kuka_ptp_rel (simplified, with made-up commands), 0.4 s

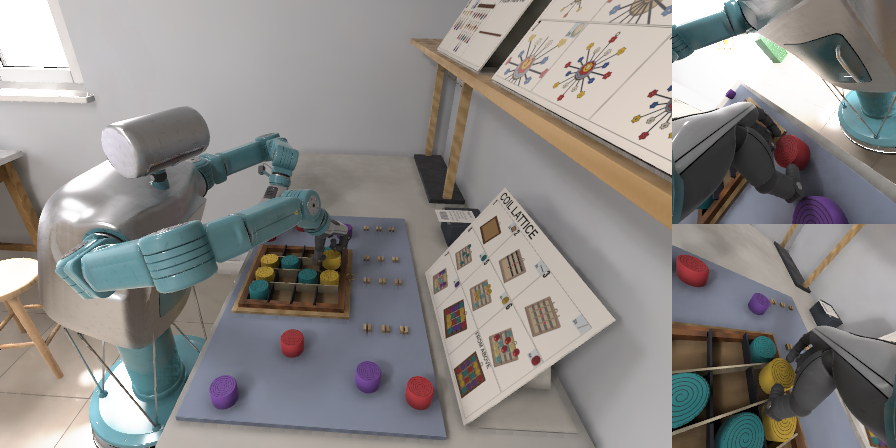R joints 141 25 -109 96 101 -46 25, 610 -11 67, -2 2 -100, 69 73 1, 25, tips 16 20 107, 16 74 108, 6 45 63. L joints 116 61 -78 131 121 -69 -34, 404 143 40, 0 0 -100, 23 97 0, 32, tips 15 -14 109, 15 -80 110, 6 -43 74. Torso joints 72. Base. Camera 690 -771 616, -8 86 -51, 100 10 1

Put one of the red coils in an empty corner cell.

R: PTP_REL {A1 -0.92, A2 -0.35, A3 -2.54, A4 1.06, A5 -2.26, A6 3.07, A7 1.72}
R: GRIP(9.7)
L: PTP_REL {A1 -0.27, A2 0.01, A3 -0.12, A4 0.09, A5 -0.33, A6 0.18, A7 -0.06}
L: GRIP(32.2)
